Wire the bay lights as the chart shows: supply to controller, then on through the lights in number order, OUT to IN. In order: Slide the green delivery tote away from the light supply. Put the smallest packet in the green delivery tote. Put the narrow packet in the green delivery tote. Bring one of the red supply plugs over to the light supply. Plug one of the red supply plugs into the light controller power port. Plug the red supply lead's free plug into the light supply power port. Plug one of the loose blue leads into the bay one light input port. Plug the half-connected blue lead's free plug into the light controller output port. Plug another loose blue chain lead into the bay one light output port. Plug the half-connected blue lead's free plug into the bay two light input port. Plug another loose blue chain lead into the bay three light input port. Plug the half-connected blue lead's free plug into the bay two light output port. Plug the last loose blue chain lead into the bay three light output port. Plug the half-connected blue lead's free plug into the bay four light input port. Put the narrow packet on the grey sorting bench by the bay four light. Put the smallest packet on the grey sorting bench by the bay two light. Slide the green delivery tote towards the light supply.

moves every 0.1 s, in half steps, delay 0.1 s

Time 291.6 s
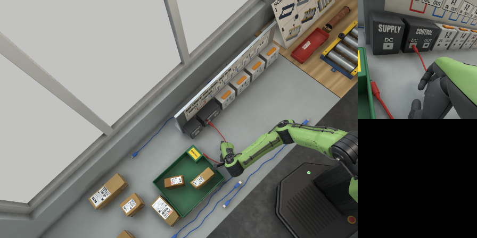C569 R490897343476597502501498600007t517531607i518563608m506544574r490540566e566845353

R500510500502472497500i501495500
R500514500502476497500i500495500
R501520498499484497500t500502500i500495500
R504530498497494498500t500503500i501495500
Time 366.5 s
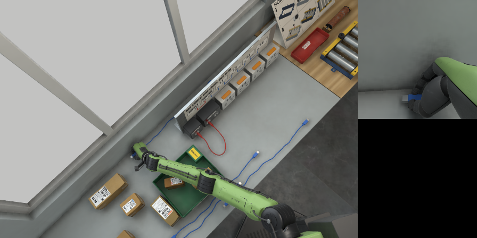C569 R374900346450586494467488594002t518534624i521558625m506544569r490540561e475853300

R503480499
R503470490501502494500t501518494i498482493m500500497r500501497
R506470482t503512497i497489496m500500497
R505476480502502497500t504510497i498491497r500501498
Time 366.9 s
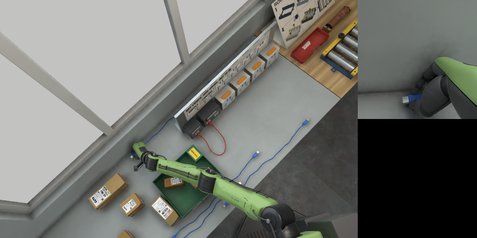C569 R375897345453588495468488594003t515533624i518558625m506544565r490542557e477855301

R504484486i500491497m500501498
R501490491t501510497r500501499
R500498496
hold
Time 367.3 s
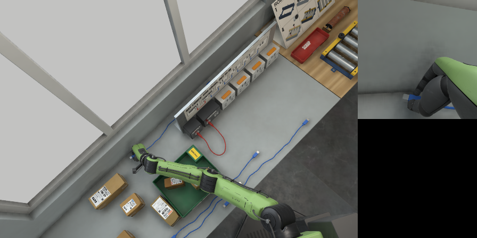C569 R376894343453588496469488594004t518533624i516559625m506545563r490543556e478856301

hold
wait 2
R500500500500500500500
R500496500
R500490500e500488500
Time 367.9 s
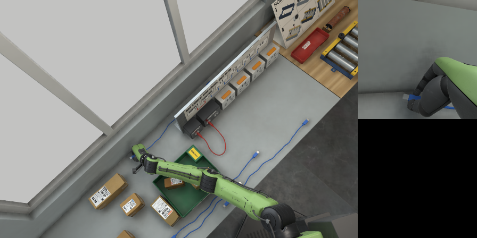C569 R375894342453588496468488594004t518533624i516559625m506545563r490543555e478856301

R500478500t498510497e500476500
R500466500e500466500
R501458498e500462500
R501448498e501456503
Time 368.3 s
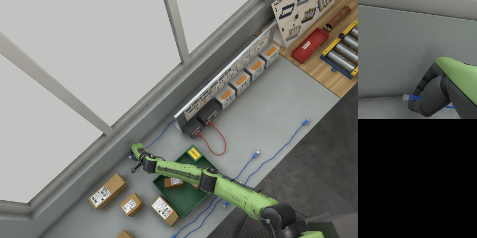C569 R375887342453588496468488594004t517533624i516559625m506545563r490543555e478850301

R502444501e501452503
R502448501e500452500
R500450500e500452500
R501452498e500454500
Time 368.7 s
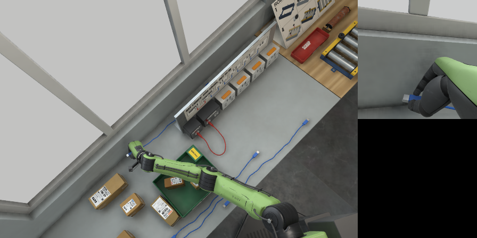C569 R375876343453588496469488594004t517533624i516559625m506545563r490543555e478840301

R501452498e500454500
R500454500e500454500
R500454500e500454500
R500456500e500456500
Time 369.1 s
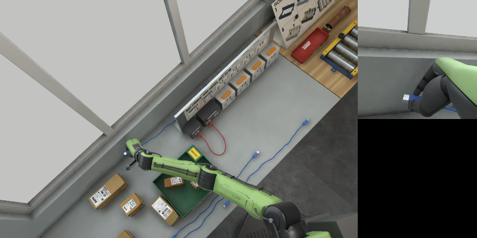C569 R375867343453588496469488594004t517533624i516559625m506545563r490543555e478830301

R501454498e500456500
R501454498e500456500
R501452498e500454500
R502454501e500454500
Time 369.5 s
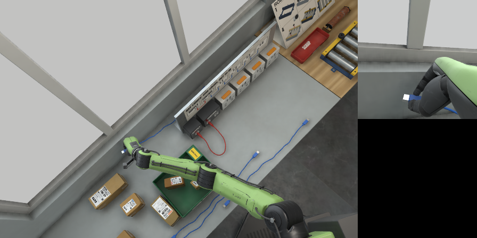C569 R375857342453588496469488594004t517533624i516559625m506545563r490543555e478821301

R500452500e500452500
R500452500e500454500
R500454500e500456500
R500460500e500458500
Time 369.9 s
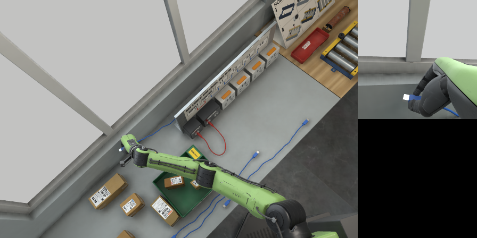C569 R375848342453588496469488594004t517533624i516559625m506545563r490543555e478811301

R500468500e501460498
R501478498e501470498
hold
hold
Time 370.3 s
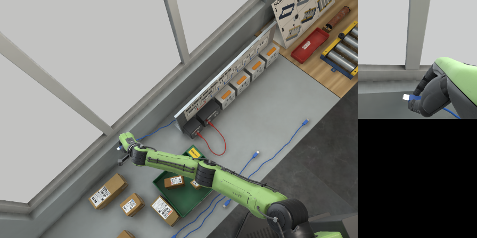C569 R375843342453588496468488594004t517533624i516559625m506545563r490543555e478805301

hold
hold
hold
hold
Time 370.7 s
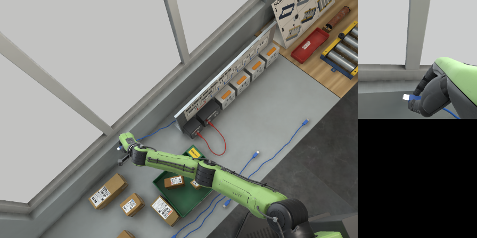C569 R375843342453588496468488594004t517533624i516559625m506545563r490543555e478805301

hold
hold
hold
hold
hold
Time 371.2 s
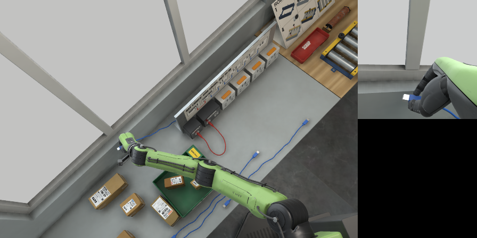C569 R375843342453588496468488594004t517533624i516559625m506545563r490543555e478805301

R499484497499502502500
R500466493499506506500
R500444488498508511500
R503432483496510514500
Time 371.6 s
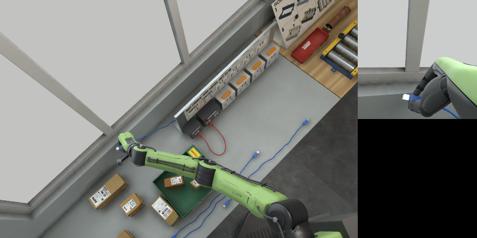C569 R375839342451587496471488595004t517533624i516559625m506545563r490543555e479806302

R507420481497510517500
R509414477497510517500
R510412476496510519500t500512496i502488496
R510412476495508520500t500515495i503486495
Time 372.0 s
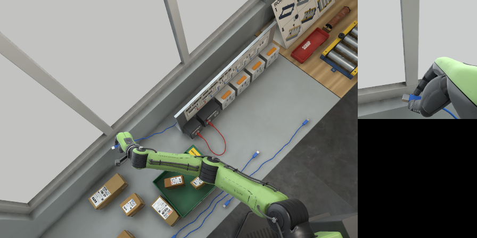C569 R376822338441581498479487597004t517533624i516559625m506545563r490543555e482807306

R510412476495508520500t500517494i503484494
R512412477495506520500t500519493i503482493
R510412476496506523500t500516494i502484494
R509412477496504523500t500509497i501491497
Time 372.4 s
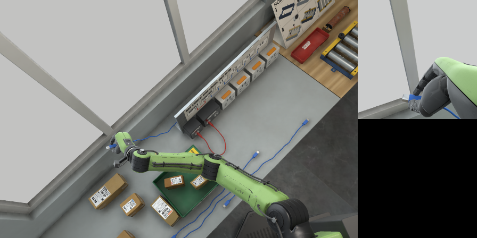C569 R378803333429571499487488598003t517534624i516559625m506545563r490543555e483805309

R509412477494502522500
R509412477494502522500
R507412476493500524500
R507414476495500525500
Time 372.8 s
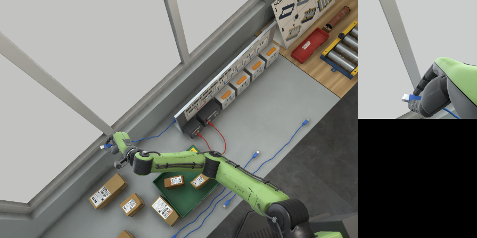C569 R380785328419558498491490599004t517533624i516559625m506545563r490543555e482802310

R506414474493498524500
R506414474492498525500
R503414472492496525500
R502414473492496525500
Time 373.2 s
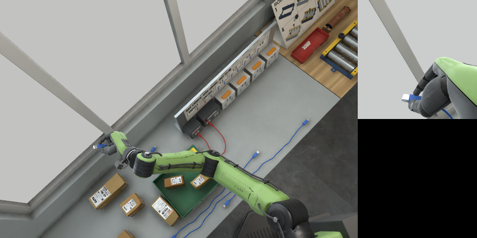C569 R381767323410543495491493599004t517533624i516559625m506545563r490543555e480798309

R501414470491494527500
R502416469489494526500
R502416469489492526500
R503416467489492526500
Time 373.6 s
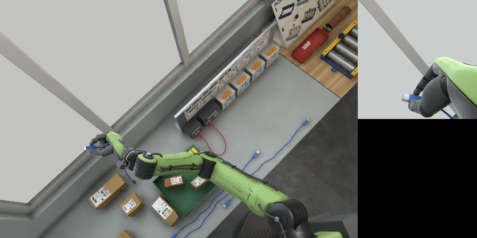C569 R381748317404525489488498599004t517533624i516559625m506545563r490543555e476794306

R504420463489490526500t500511497i501489497
R505424456489488526500t500510497i501491497
R506428448490486524500
R509434442491486523500
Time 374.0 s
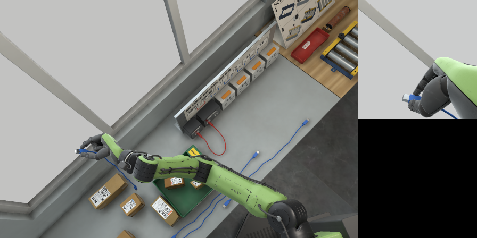C569 R381731309402506480480503598003t517534624i516559626m506545563r490543555e471791301

R511444434491484523500
R513456428490484520500
R513470428492484514500
R511484434494486510500
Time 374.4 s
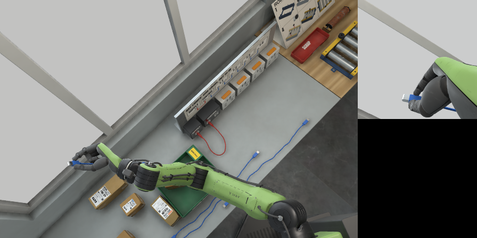C569 R384720295405490470469506595003t517534624i516559625m506545563r490543555e467791294

R509494442495488509500
R508498451496490507500
R506498462495492504500
R505498473496494502500
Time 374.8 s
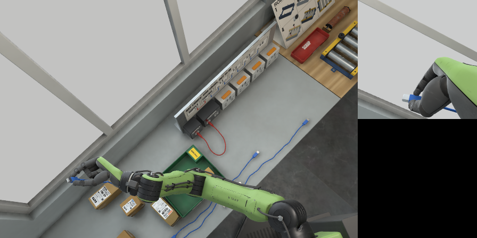C569 R386719284409484463461507592003t517534624i516559625m506545563r490543555e466793290

R503498483499496502500
hold
hold
R500500500
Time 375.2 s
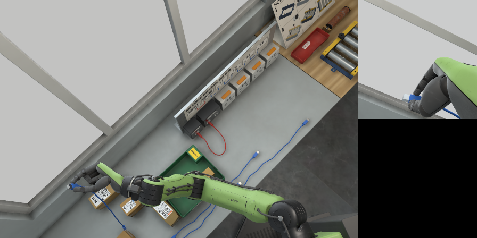C569 R386718281410483461459507591003t517534624i516559625m506545563r490543555e466794288

hold
hold
hold
hold
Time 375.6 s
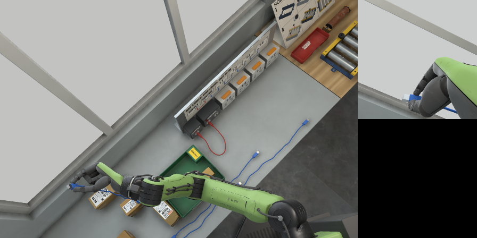C569 R386718281410483461459507591003t517534624i516559625m506545563r490543555e466794288

hold
hold
hold
hold
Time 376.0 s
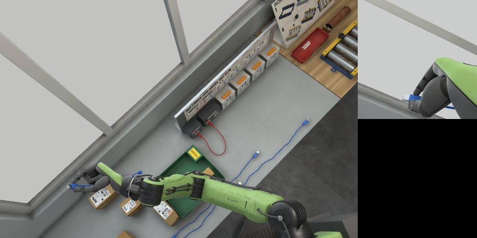C569 R386718281410483461459507591003t517534624i516559625m506545563r490543555e466794288

hold
hold
hold
hold
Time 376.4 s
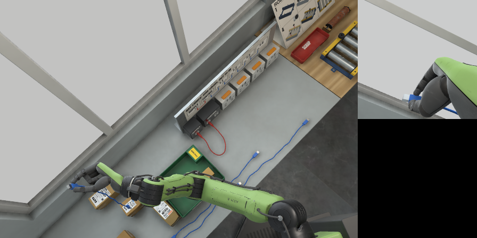C569 R386718281410483461459507591003t517534624i516559625m506545563r490543555e466794288

hold
hold
hold
hold
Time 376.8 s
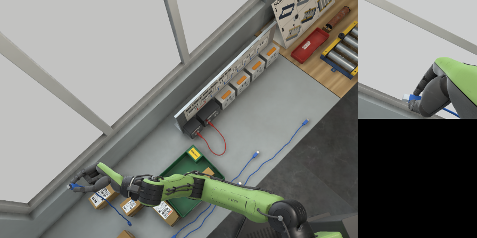C569 R386718281410483461459507591003t517534624i516559625m506545563r490543555e466794288

hold
hold
hold
hold
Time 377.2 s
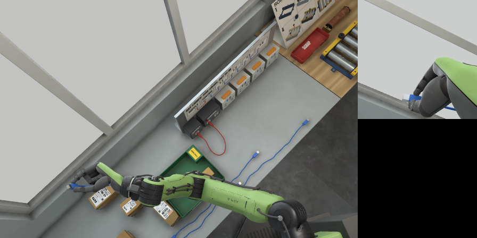C569 R386718281410483461459507591003t517534624i516559625m506545563r490543555e466794288

hold
hold
B500500501
B500500508
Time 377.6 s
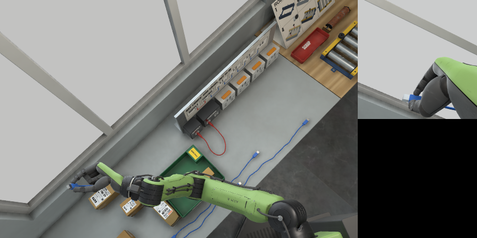C569 R386718281410483461459507591003t516534624i516559625m506545563r490543555e466794288

B500500521
R500500496 B500500537
B501500551
R500500493 B501500563
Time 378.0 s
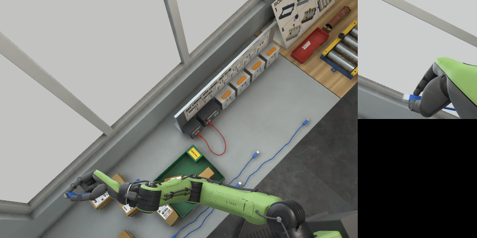C569 R383718268413483454453508588003t516534624i516559625m506545563r490543555e460794278

R499500495 B501500571
B500500576
B500500578
B500500577
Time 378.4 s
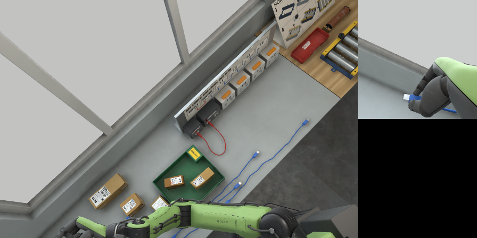C569 R377719228424483437436508576003t516534624i516559625m506545563r490543555e451794254

B501500573
B501500566
B501500556
B500500543
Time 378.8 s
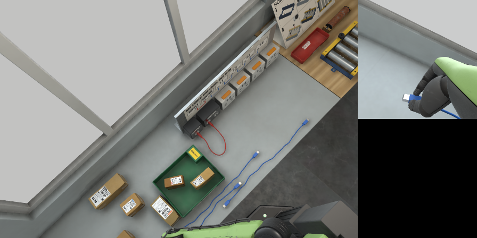C569 R380718189438483423422507562003t516534624i516559625m506545563r490543555e447794230

R502498504t501509497 B500500528
R501498505 B500500513
R499500506 B498500503
B493500497
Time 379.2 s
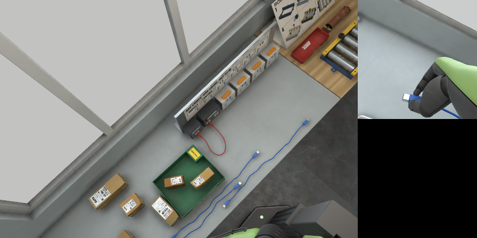C569 R383718176444483419418507556003t517533624i516559625m506545563r490543555e447794224

B486500495
B479500493
B473500491
B467500489
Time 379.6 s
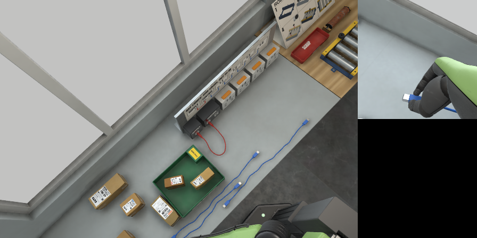C569 R386719183442483420418507557003t517533624i516559625m506545563r490543555e452794232

B461501487
R502498501 B455501486
B449501485
B445501485
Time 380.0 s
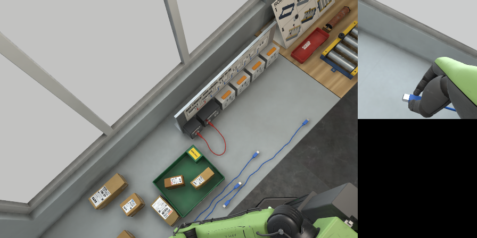C569 R396719202439483422421508560003t517533624i516559625m506545563r490543555e465794250

B440501482
B437501481
B432501480
B429501478
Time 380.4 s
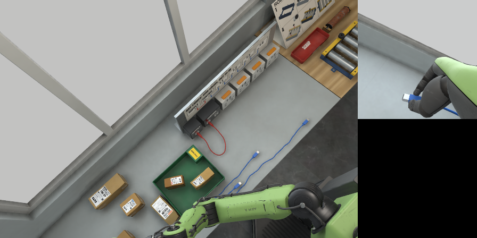C569 R413719229435483426424507564003t517533624i516559625m506545563r490543555e485794274

R505498503 B427502477
B425502476
B423502477
R502498501 B423501478
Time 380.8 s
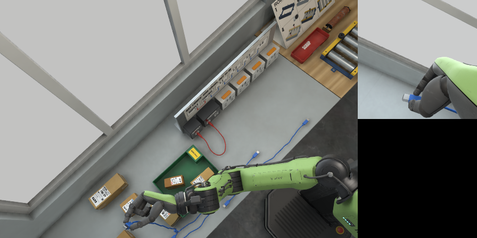C569 R435719262430483430428507569003t517533624i516559625m506545563r490543555e509794302

B423502477
B423502476
B423502476
B425502478
